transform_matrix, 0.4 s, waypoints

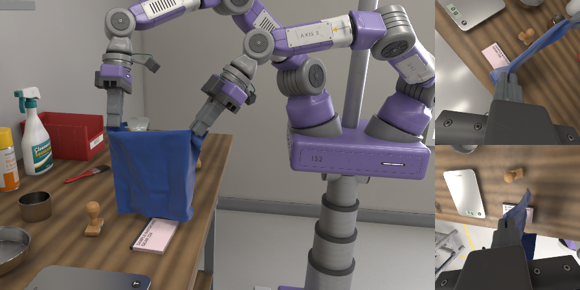R 387 -617 1152, 37 3 -93, -93 -8 -37, 2. L 388 -422 1151, 32 -54 -78, -76 -64 13, 2. Camera 1186 -284 1404, -93 -11 -34, -13 99 3
right matrix: 0.083 -0.926 0.369 0.387 -0.997 -0.078 0.027 -0.617 0.004 -0.370 -0.929 1.152; gripper: 0.002
left matrix: 0.568 -0.759 0.318 0.388 -0.550 -0.637 -0.540 -0.422 0.613 0.132 -0.779 1.151; gripper: 0.002

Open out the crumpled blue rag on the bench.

right matrix: 0.184 -0.892 0.412 0.364 -0.983 -0.161 0.091 -0.627 -0.015 -0.421 -0.907 1.117; gripper: 0.000
left matrix: 0.578 -0.755 0.311 0.366 -0.576 -0.647 -0.500 -0.431 0.578 0.110 -0.808 1.116; gripper: 0.006
